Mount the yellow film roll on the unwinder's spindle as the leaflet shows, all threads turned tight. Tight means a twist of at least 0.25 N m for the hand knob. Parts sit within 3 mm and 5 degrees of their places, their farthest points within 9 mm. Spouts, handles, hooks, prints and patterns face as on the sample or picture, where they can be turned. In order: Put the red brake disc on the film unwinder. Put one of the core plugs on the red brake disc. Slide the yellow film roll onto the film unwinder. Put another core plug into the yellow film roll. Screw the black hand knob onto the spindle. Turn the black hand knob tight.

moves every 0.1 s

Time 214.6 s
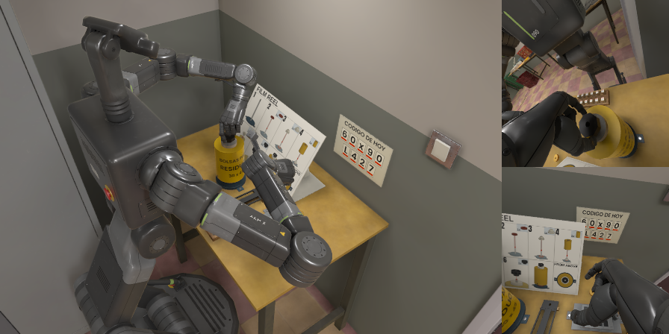C542 R516723486482587546594501534044t515507625i515587626m507543574r490540566l479539559e526687380 L476721535500600500538500593029t513482625i515422625m506455562r490457556l478458551e415670574

L497499501500445500500t502509499i500493500m500502507r500503503l501502505
L498499501500444500500t502508499i500496500m500502507r500502506l500501503e451497512
L499499500500445500500t500503500i499500500m500501507r500501504l501502505
L499499500500447499500t500499500i500501500m500500505l500500503
L499499499500451499500i500501500m500500504r500500502
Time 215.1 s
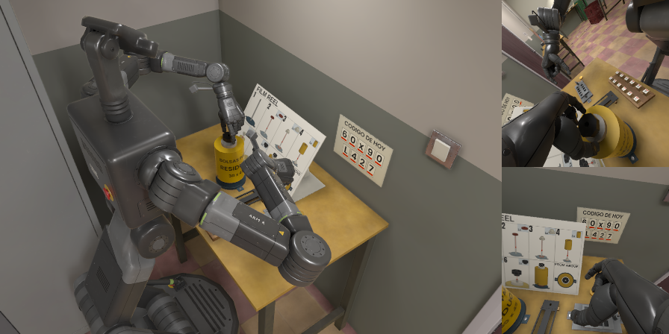C542 R516723486483587546594501534044t515507625i515587626m507543574r490540566l479539559e526687380 L476721535499600500446499584039t515491624i515417625m506457572r490459561l478460556e392668579

L499499499499454499500r500500502l500500502e473489502
L499499499499458499500r500500502
L499499499500459500500r500500502e490500500
L499499499500459500500r500500502l501500501
L500499500500458500500r500500502
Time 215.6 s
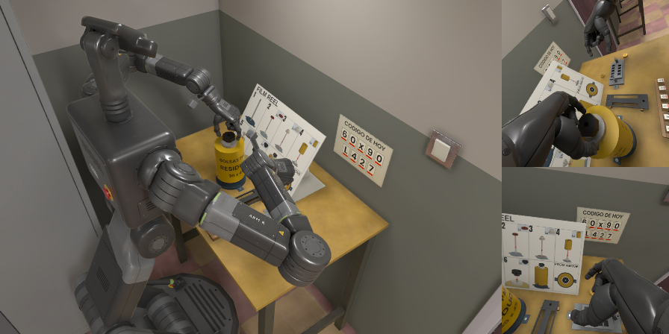C542 R516723486483587546594501534044t515507625i515587626m507543574r490540566l479539559e526687380 L475721535500600500403500524038t515489624i515417625m506457574r490460564l478460559e384667580

L500499500500455500500
L501499500500451500500l500501501
L501499500500447500500e545511494
L501499500501445500500
L500499500501453500500t500495500i500505500
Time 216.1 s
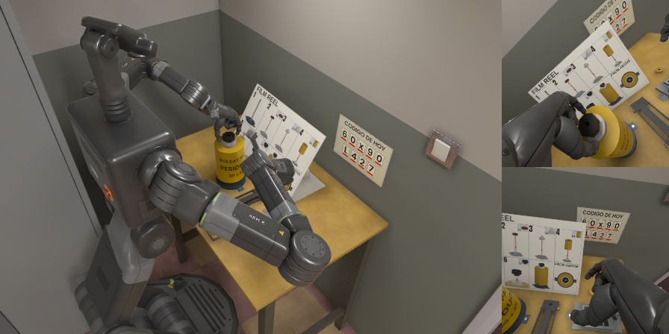C542 R516723486483587546594501534044t515507625i515587626m507543574r490540566l479539559e526687380 L476721535500600499419500441037t515489624i515417625m506457574r490460566l478461560e400672578

L500499499501471500500
L499500500501487501500i500505500
Lt500496500i500505500
L498501500500499501500i500505500
Lt500497500i500505500
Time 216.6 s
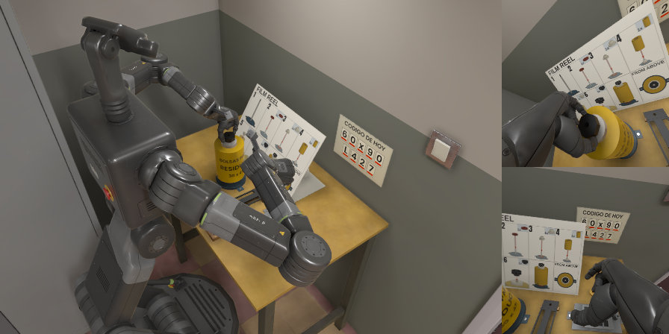C542 R516723486483587546594501534044t515507625i515587626m507543574r490540566l479539559e526687380 L476721535500600500438500422027t515483624i515424626m506457574r490460566l478461560e409675576

L499500500500500500500t500496500i500501500
hold
Li501505499
Lt501488498i502515497m500500498r500500498l501499498
Lt502479495i503523494m500500497r500500497
Lt502476494i503525493m500500497l501499497
Li503525493m500500497r500500497
Lm500500497r500500497l501500498
Lm500500497l500500498
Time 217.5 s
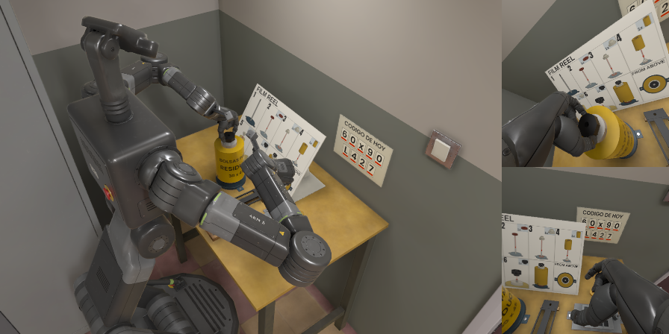C542 R516723486483587546594501534044t515507625i515587626m507543574r490540566l479539559e526687380 L476721535500600500438500422023t515480624i516427625m506457569r490460562l479460556e409675576

L499499499500502500500m500500497r500500497l500500498
L499499499500514500500e486493505
L499499500500529500500m500500497r500499497l500499498
L499499500500538500500
L499499499500540499500
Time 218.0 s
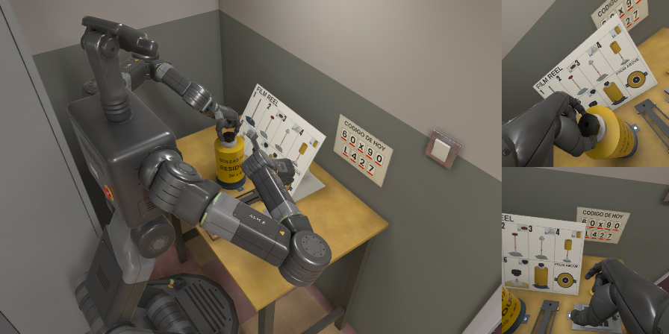C542 R516723486482587546594501534044t515507625i515587626m507543574r490540566l479539559e526687380 L476721535500600500415500447023t516480624i516427625m506457565r490459558l478459553e399672578

L499499499499540499500m500499498r500499498l500499498
L499499499499540500500e468488504
L499499499500541500500
L499499499500541500500m500499499r499499499
L499499499499541500500
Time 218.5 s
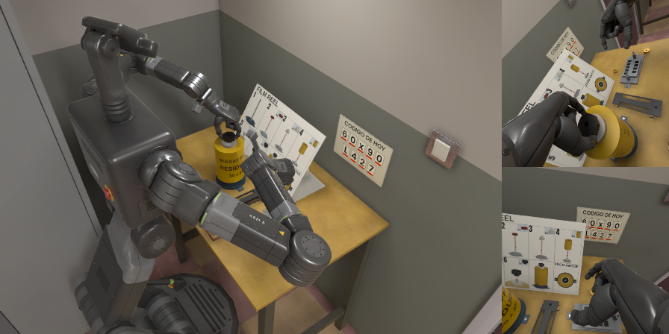C542 R516723486483587546594501534044t515507625i515587626m507543574r490540566l479539559e526687380 L476721535500600501401500515024t516480624i516427625m506456563r490458556l478458551e385667580

L499499499499540500500
L499499499499540500500
L499499499500541500500
L498499499500541500500
L498499500500541500500
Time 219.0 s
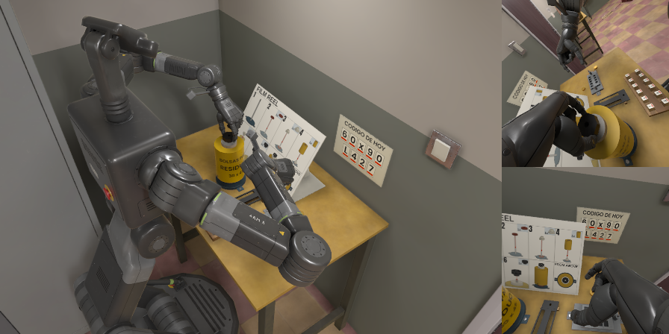C542 R516723486483587546594501534044t515507625i515587626m507543574r490540566l479539559e526687380 L476721535500600500435500576024t516480624i516427625m506455563r489458556l478458551e389668580

L498499500500541500500e528505497
L498499500500541500500
L498499500500541500500
L498499500500540500500
L498498500500540500500e535498491
